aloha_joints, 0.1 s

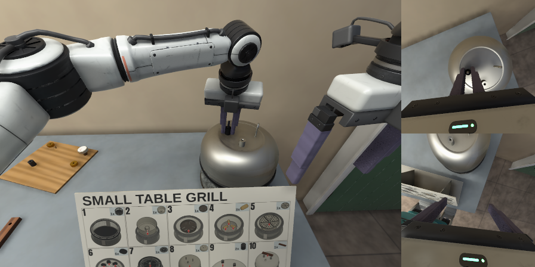R joints 130 48 -104 114 -59 95 -131, 369 -200 312, 0 0 -100, 26 -97 0, 128. L joints 103 3 -93 67 89 -84 59, 570 -34 234, 27 -3 -96, -10 -100 0, 17. Torso joints 332. Base. Camera 155 9 552, 77 8 -63, 10 -99 0
[1.796, 0.048, -1.626, 1.176, 1.557, -1.469, 1.038, 0.13, 2.277, 0.843, -1.820, 1.991, -1.035, 1.653, -2.291, 1.00, 0.332, 0.000, 0.000, 0.000]

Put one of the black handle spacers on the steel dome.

[1.790, 0.049, -1.629, 1.178, 1.552, -1.465, 1.039, 0.25, 2.277, 0.842, -1.821, 1.989, -1.036, 1.653, -2.292, 1.00, 0.332, 0.000, 0.000, 0.000]
